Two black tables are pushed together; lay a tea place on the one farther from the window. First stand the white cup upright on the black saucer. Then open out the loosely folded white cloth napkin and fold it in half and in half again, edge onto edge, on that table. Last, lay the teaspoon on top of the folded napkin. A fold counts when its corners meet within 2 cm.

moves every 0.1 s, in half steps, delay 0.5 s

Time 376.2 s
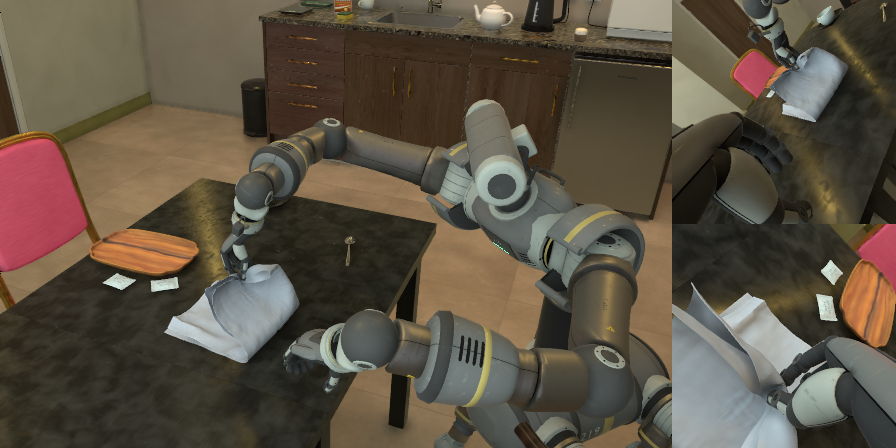C528 R449684539536591481419540542000t518543602i518555605m504532602r489541602l477542592e498631604 L496662438489598514560518422036t513485604i518436605m503436605r489436602l477434591e588641412

R476536511
R486518507
hold
hold
R501500498
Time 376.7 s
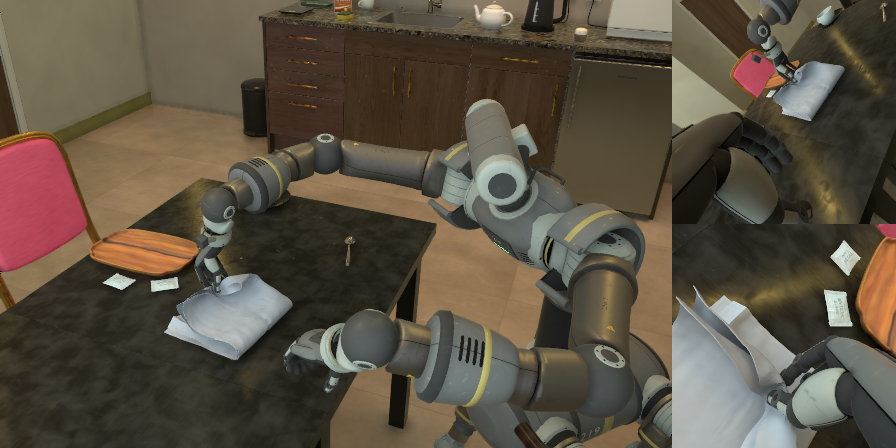C528 R436698545540589478422546542000t518543602i518555605m504532602r489541602l477542592e495639600 L496663438489598514560518422036t513485604i518436605m503436605r489436602l477434591e588641412

hold
R500502500
R494508504
R484518508
R479522509
